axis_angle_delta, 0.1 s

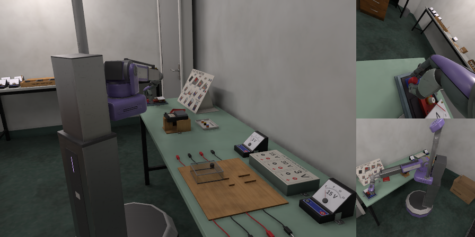R 630 509 47, 2 0 -100, -18 98 0, 18, tips 15 31 122, 23 62 123, 6 64 123, -8 31 78, -18 32 70. Base. Camera -778 -1274 606, 67 68 -31, 71 -71 -4

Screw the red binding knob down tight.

position: 0.1 0.0 0.0; rotation: 0.02 0.06 1.00 11.0; gripper: 1.5; thumb: 0.0 -0.1 0.0; index: 0.0 -0.3 -0.1; middle: 0.0 -0.4 0.0; ring: 0.0 0.0 0.0; little: 0.0 0.1 0.1
base: 0.0 0.0 0.0
